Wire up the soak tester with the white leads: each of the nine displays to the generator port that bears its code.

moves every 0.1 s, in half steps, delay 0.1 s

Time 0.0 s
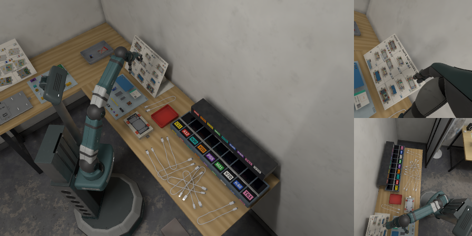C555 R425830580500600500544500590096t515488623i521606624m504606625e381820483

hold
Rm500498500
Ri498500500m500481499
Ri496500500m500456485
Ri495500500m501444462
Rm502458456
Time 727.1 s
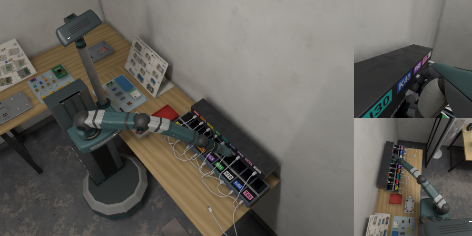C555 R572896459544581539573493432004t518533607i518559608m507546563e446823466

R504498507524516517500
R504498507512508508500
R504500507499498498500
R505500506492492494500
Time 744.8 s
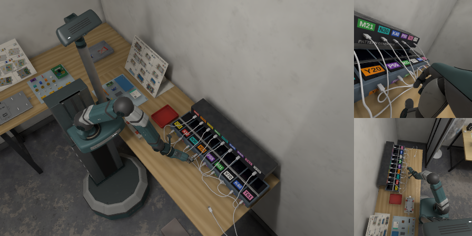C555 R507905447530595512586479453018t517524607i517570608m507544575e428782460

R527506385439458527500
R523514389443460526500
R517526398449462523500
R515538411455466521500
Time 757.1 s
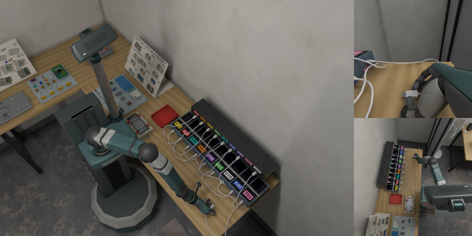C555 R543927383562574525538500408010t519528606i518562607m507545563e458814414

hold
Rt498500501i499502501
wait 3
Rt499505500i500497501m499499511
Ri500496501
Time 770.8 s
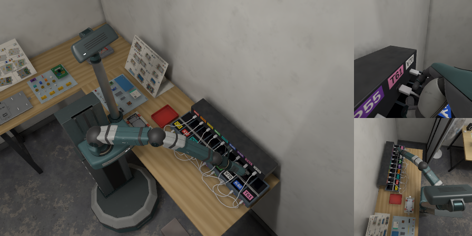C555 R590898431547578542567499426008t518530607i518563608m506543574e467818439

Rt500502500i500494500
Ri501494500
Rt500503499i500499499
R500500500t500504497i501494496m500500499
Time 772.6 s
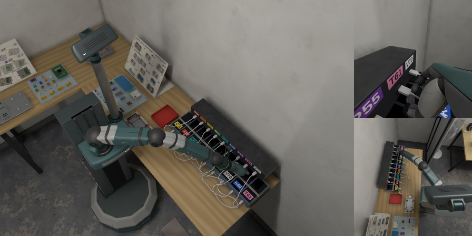C555 R590898431547578542567500426003t517533607i518558609m506544563e467818439

R511496514500498500500t502515492i502484490
R513496515t503516490i500481487
R511498514t505518489i503480486
R513498513t506519489
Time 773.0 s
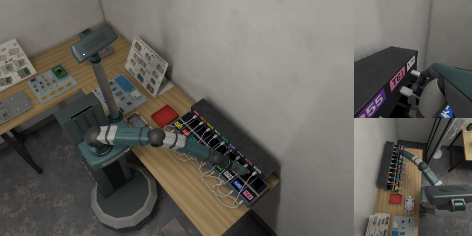C555 R591898432546578543568500426003t515533607i518558609m506545563e467820439

Rt505519488
hold
hold
R505500506t502510495i502489494
R503500503t501500500i500499500
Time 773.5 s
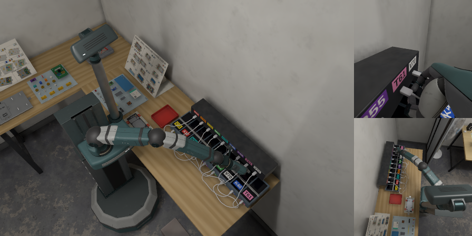C555 R591897433546577543568500427003t515533607i518558609m506545563e467820440

R501500502t500498500i500502500
R498500501t500495502i500504500
R496502495500500500500t501493501i500507499m500499503
Rt502496499m500500506
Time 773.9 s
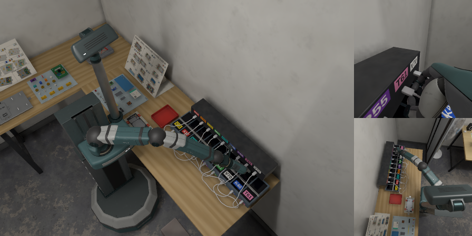C555 R591897434546577543568500427008t515530608i518562609m506545563e467820440

Rt502500498i499503498m500500506
R500500497i500500499m500500506
Rt501502500i500499500m500500505
Rm500499504
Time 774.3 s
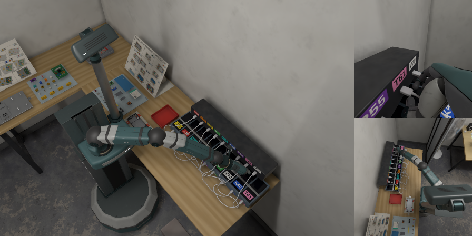C555 R591897433547578543568500427011t517529606i518566608m506544571e467819440

R498500501i500499500m500500503
hold
Rt500504500i500495500m500500501
R497500497
Rt500504500i500495500
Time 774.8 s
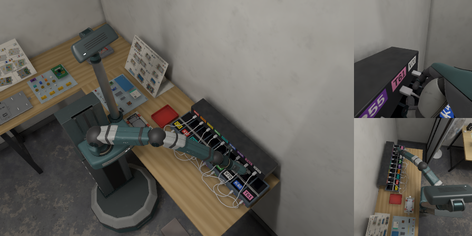C555 R591898433547577543568500427009t517530607i518564608m506544574e467819440

R497500497i501495500
R499500498500500500500i501495500
Rt500498500i500495500
Rt501502498i501497498
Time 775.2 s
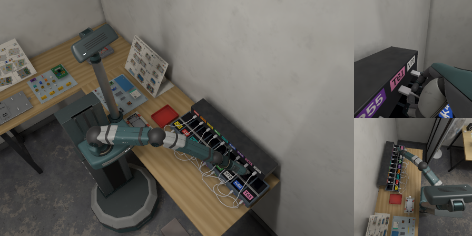C555 R591898432547578542568500426003t517533607i518559609m506543574e467819439

Rt502510494i502491494m500500497
Rt502517490i503486489
Rt502518489i503483488m500500497
Rt502520489i503481488m500500497
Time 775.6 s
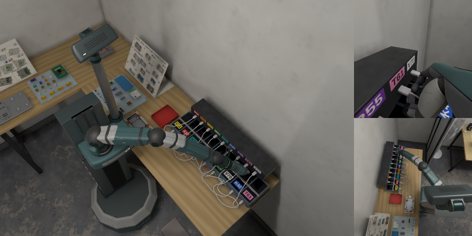C555 R591898432547578542568500426003t518533607i519558608m506543572e467819439

Rm500500497
R500500503m500500497
Ri504481487m500500497
hold
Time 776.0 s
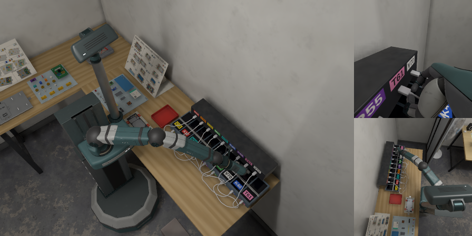C555 R591898432547578542568500426002t518533607i519558609m506544569e467819439

R501500502i504481486m500500497
hold
Rm500500497
R503500503
R505500503
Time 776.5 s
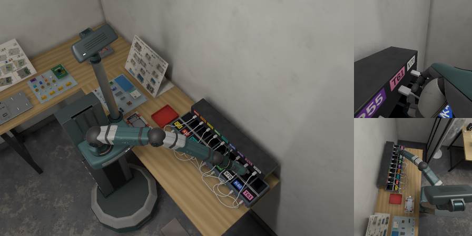C555 R591898432547578543568500426002t517534607i518558609m506544565e467819439

R508498506m500501499
R510498510
R513498513500498500500
R513500513
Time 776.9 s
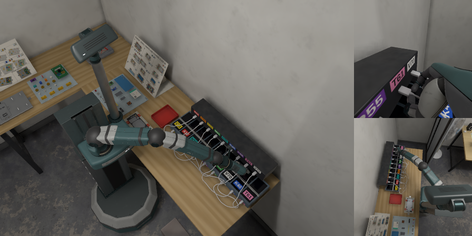C555 R591897432547577543568500426003t516534607i518558609m506544563e467819439

hold
R512500511
hold
hold
R506500508t504515492i503485491
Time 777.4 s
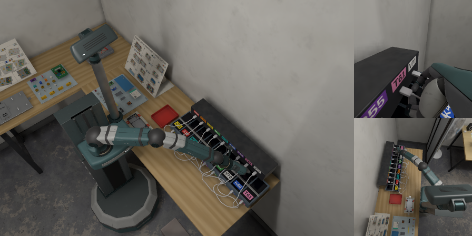C555 R591897433546577543568500427003t514534607i518559609m506545563e467820440

R504500505t501505498i501494498
R501500502t500499500i500501500
R496500498500500500500t500496502i499503500
R495502494t500494502i499504500
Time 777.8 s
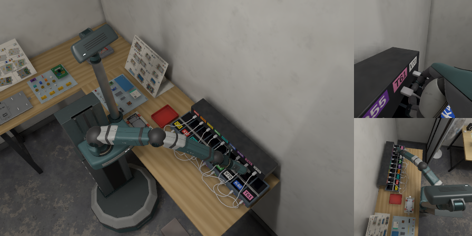C555 R592897433547577543568500427003t514534606i518560609m506545563e467820440

Rt502495501i499505499m500499505
R498502494500500500500t503498499i500504498m500498507
R499500496t503500498i500502498m500498508
Rt502501499i500499500m500500506
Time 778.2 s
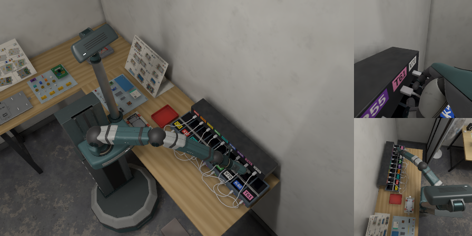C555 R591897433547577543568500426011t515528608i517565608m506543567e467819440

Ri500499500m500501504
R500498500t501498500i500501500m500501503
R498494501t500498500
R497486500
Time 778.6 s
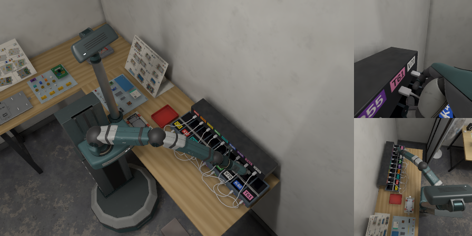C555 R591897432547577543568500426010t517529607i517565608m506543573e467819439

R491474495500500500500
R487464490500502500500
R487468490
R491476492
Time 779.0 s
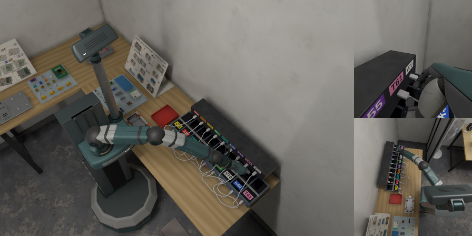C555 R589893431547577542567499426013t517527607i517567608m506543574e466814439

R496488495
R499494498
hold
hold
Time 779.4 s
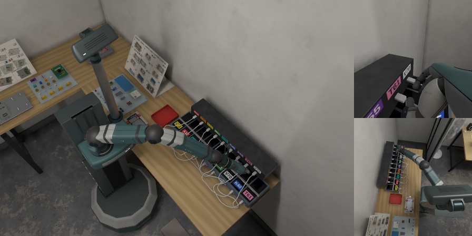C555 R588890430547577542567500426013t517527607i517567608m506543574e465810439

B501500500
B510500500
B524500500
B536500500
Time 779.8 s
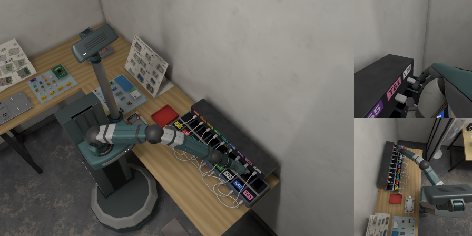C555 R589889430547577542567499426013t517527607i517567608m506543574e466810438

B537500498
B528500498
hold
hold
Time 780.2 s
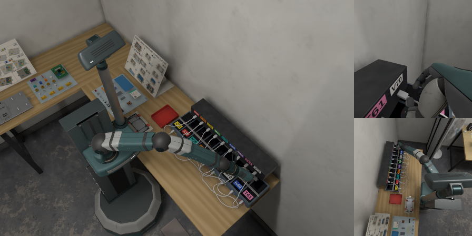C555 R598890418547577542567500426013t517527607i517567608m506543574e474810427

hold
hold
hold
hold
